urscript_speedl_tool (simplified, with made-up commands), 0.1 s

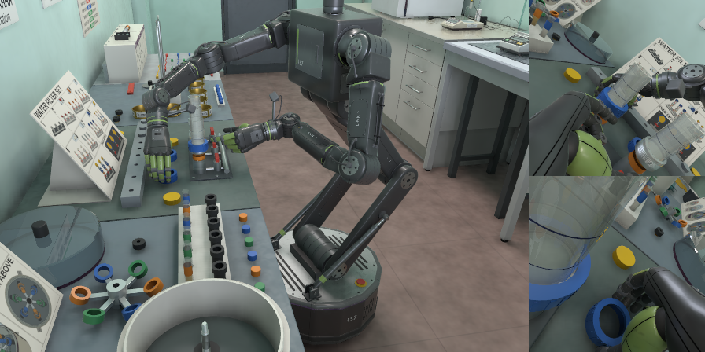R -291 606 1156, -1 100 0, 17 0 -98, 59, tips 15 7 125, 21 83 126, 4 80 126, -12 81 122, -27 83 111. L -136 531 1271, -89 22 41, 42 -1 91, 46, tips 15 -5 124, 15 -88 126, 6 -43 74, -10 -40 66, -22 -39 59. Base. Camera 1409, 0 47 88, 100 -1 0

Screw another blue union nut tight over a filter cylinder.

right: speedl(in_tool([0.000, 0.000, 0.000, 0.00, 0.00, 0.00]), a=5)
right: rq_move(115)
right: set_thumb([0.000, 0.013, 0.000])
right: set_index([0.000, -0.014, 0.000])
right: set_middle([0.000, -0.024, 0.000])
right: set_ring([0.001, -0.014, 0.000])
right: set_little([0.000, 0.000, 0.000])
left: speedl(in_tool([0.000, 0.000, 0.000, 0.00, 0.00, 0.00]), a=5)
left: rq_move(134)
left: set_thumb([0.000, 0.000, 0.000])
left: set_index([0.000, 0.000, 0.000])
left: set_middle([0.000, 0.000, 0.000])
left: set_ring([0.000, 0.000, 0.000])
left: set_little([0.000, 0.000, 0.000])
set_base([0.000, 0.000, 0.00])
